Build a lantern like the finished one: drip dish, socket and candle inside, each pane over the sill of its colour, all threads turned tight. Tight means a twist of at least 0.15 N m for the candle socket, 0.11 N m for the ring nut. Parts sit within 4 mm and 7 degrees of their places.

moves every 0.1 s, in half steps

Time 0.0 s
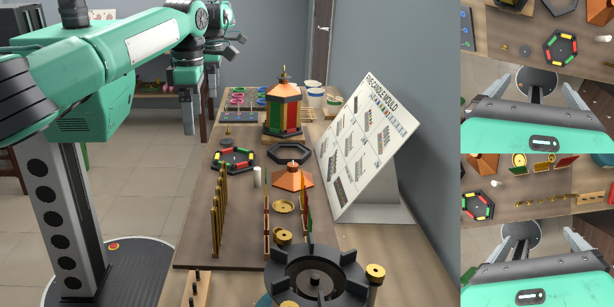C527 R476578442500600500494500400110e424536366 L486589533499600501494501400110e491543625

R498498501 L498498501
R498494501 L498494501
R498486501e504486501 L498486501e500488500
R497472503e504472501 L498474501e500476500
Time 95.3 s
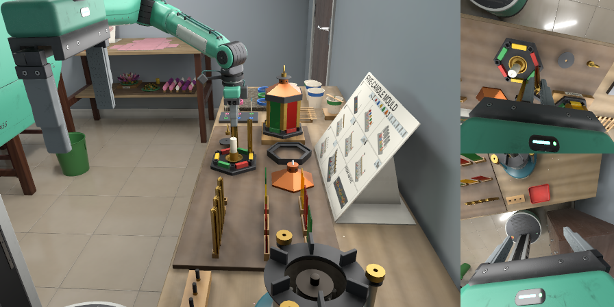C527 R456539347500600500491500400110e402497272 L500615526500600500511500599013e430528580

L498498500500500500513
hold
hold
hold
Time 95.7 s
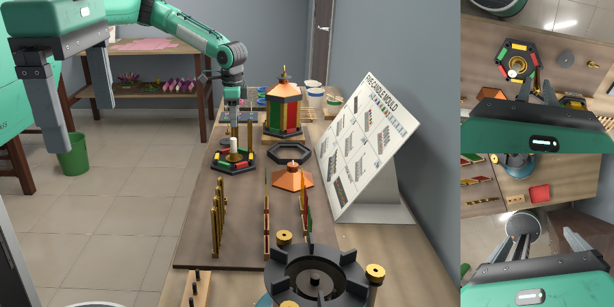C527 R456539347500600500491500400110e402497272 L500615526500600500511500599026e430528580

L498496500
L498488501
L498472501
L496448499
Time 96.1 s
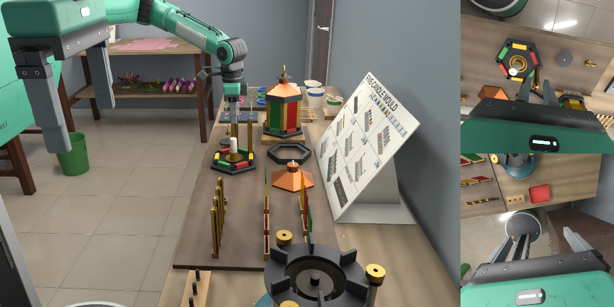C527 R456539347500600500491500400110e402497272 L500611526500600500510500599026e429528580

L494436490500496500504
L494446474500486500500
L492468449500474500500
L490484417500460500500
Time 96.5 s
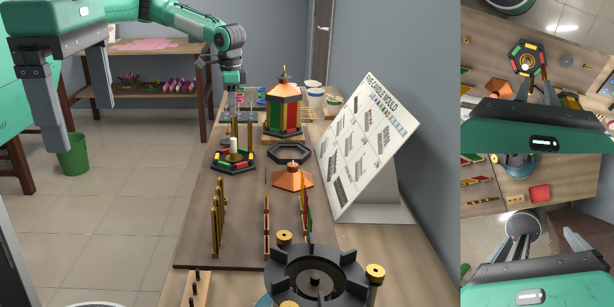C527 R456539347500600500491500400110e402497272 L499601518500600500496500600030e430526580

L486496393498448500500e560504468
L482500382498440500500
L481498378500436502500
L480498373500436502500
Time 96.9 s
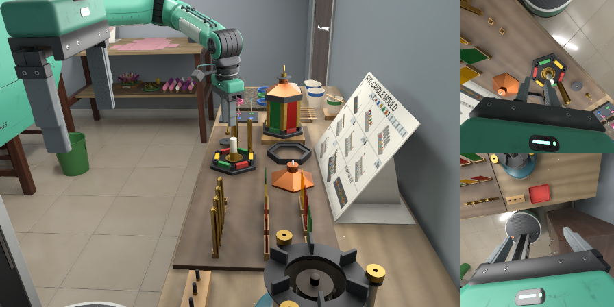C527 R456539347500600500491500400110e402497272 L495601492500600500453500588030e445528571

L483498372498436500500e584516428
L482498374498436500500e582514422
L482498374498434501500e580516413
L482498376498434501500
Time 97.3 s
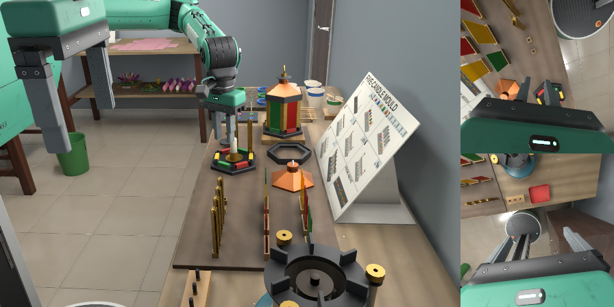C527 R456539347500600500491500400110e402497272 L492601464500600500417500556030e462531555

L483502378500436500500
L484506383500440500500
L486514400498448500500
L488522427498460500500
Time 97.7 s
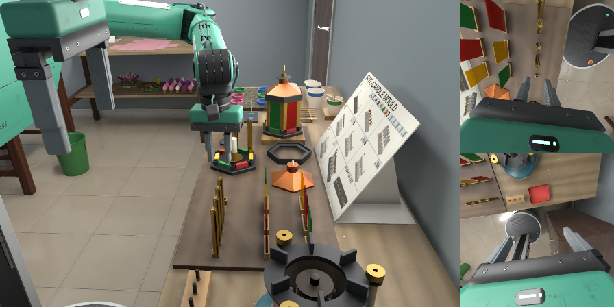C527 R456539347500600501491500400110e402497272 L489603441500600500402500518030e475537534

L490524456498474500500
L496518483498488500500
L499510498
L498502501
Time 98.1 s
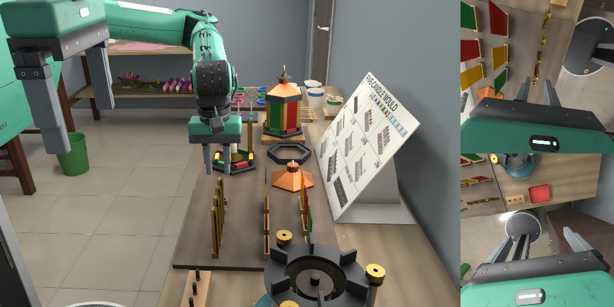C527 R456539347500600501491500400110e402497272 L489607436500600500400500510030e477541528

hold
hold
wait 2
L499498504
L499500506
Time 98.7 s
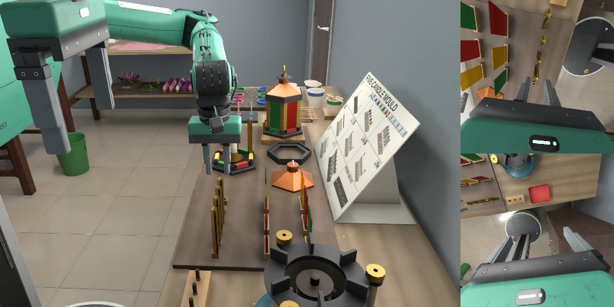C527 R456539347500600501491501400110e402497272 L489607437500600500400500510030e477541528

hold
hold
hold
L500502502
L501508502
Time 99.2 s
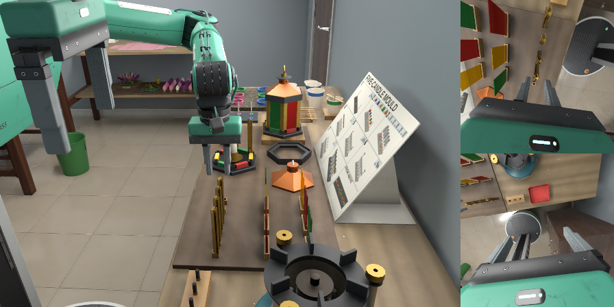C527 R456539347500600501491501400110e402497272 L489608437500600500400500510030e476541529

L502520500e501504494
L502534500
L500540500
L498538501
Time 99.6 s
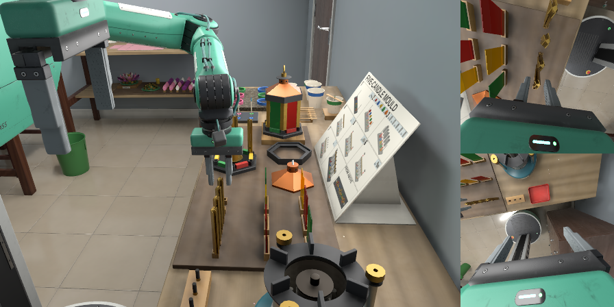C527 R456539347500600501491501400110e402497272 L489615437500600500400500510030e476544528

L497526503
L500514502500498500470
hold
L498500501500500500500
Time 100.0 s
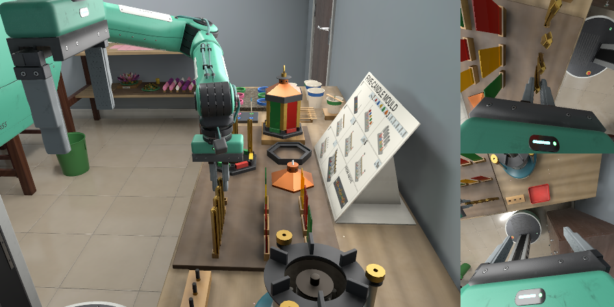C527 R456539347500600501491501400110e402497272 L489618437500600500400500509013e476546527

hold
L498496501
L500488502
L499476504
L498452508
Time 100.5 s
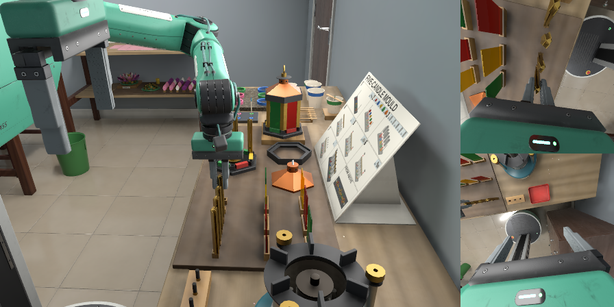C527 R456539347500600501491501400110e402497272 L489616437500600500400500509013e476545527

L498432518500504498500
L497432545500510500500
L494450573500514500500e475462568
L493472601500516500500e457468590
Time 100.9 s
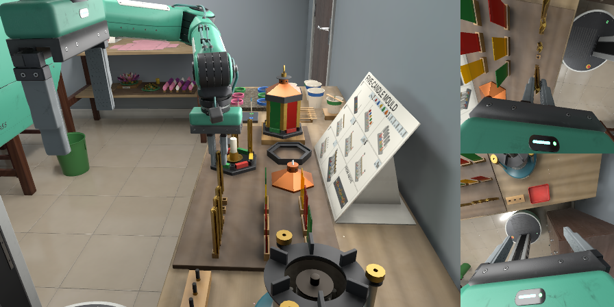C527 R456539347500600501491501400110e402497272 L489603445500600500401500516013e473537537

L494490620500520500500e439478602
L492500628500524500500e427484601
L492500628500524500500e420480595
L492498628502522500500
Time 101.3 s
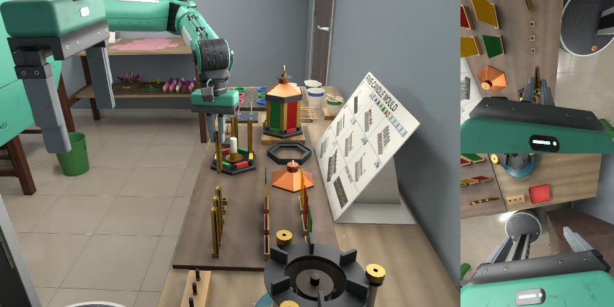C527 R456539347500600501491501400110e402497272 L488602472500600499405501532013e458532559

L495498627502522500500
L495498625500524500500
L493500626500524500500
L492506622502522499500
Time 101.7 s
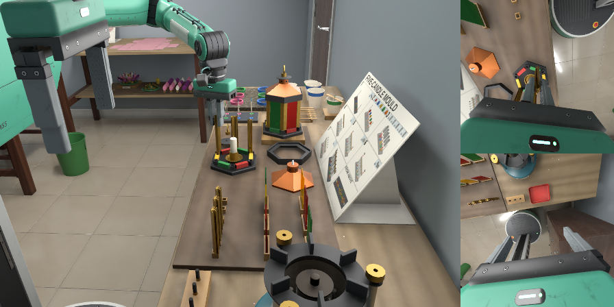C527 R456539347500600501491501400110e402497272 L487602500500600499412500548013e437529576

L494512612502520499500
L497522584502516500500
L499528553500510500500
L498524526
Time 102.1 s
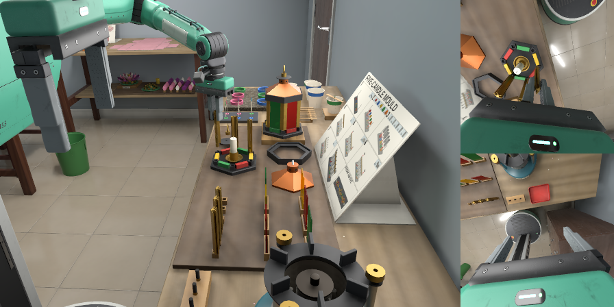C527 R456539347500600500491500400110e402497272 L486607519500600500418500558013e423528583

L498512508500502498500
hold
hold
L498498500
